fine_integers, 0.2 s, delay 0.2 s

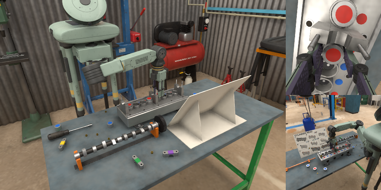R 542 249 127, 0 0 -100, -97 -24 0, 33. Base. Camera 1382 -326 652, -77 43 -47, 50 86 -3
54173,24927,12665,-24727,19375,-40,3345,0,0,0

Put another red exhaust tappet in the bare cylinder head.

54182,24926,11717,-24724,19381,-37,2971,-2,21,1
